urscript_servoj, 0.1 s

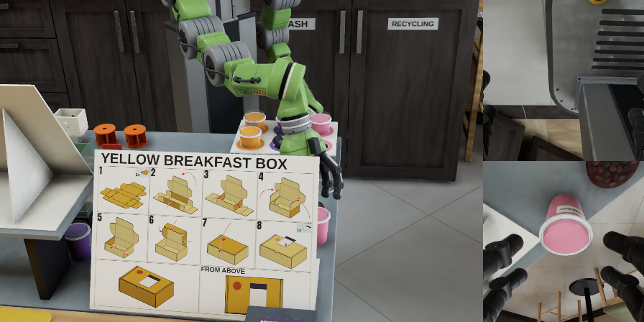R joints 10 47 26 36 149 108 44, 752 -298 879, 34 1 -94, -3 100 0, 71, tips 18 -43 146, 18 44 146, -18 44 147, -18 -45 147. L joints -8 -40 3 96 157 87 -108, 77 189 469, -25 0 -97, 0 -100 0, 126, tips 18 74 147, 18 -74 147, -18 -74 147, -18 74 147. Torso joints 599. Base. Camera 1596 -1004 1604, -73 47 -50, 56 83 -5
servoj([0.1736, 0.8165, 0.4509, 0.6261, 2.6070, 1.8864, 0.7739]) # right
rq_move(112) # right
set_thumb([0.018, -0.043, 0.146]) # right
set_index([0.018, 0.044, 0.146]) # right
set_middle([-0.018, 0.044, 0.147]) # right
set_ring([-0.018, -0.045, 0.147]) # right
servoj([-0.1390, -0.7039, 0.0501, 1.6778, 2.7359, 1.5157, -1.8860]) # left
rq_move(0) # left
set_thumb([0.018, 0.074, 0.147]) # left
set_index([0.018, -0.074, 0.147]) # left
set_middle([-0.018, -0.074, 0.147]) # left
set_ring([-0.018, 0.074, 0.147]) # left
set_torso([0.599])
set_base([0.000, 0.000, 0.0000])

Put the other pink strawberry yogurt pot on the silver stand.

servoj([0.1725, 0.8154, 0.4419, 0.6264, 2.6131, 1.8735, 0.7807]) # right
set_index([0.018, 0.043, 0.146]) # right
set_ring([-0.018, -0.044, 0.147]) # right
servoj([-0.1400, -0.7022, 0.0494, 1.6759, 2.7365, 1.5147, -1.8842]) # left
set_base([0.000, 0.000, 0.0003])
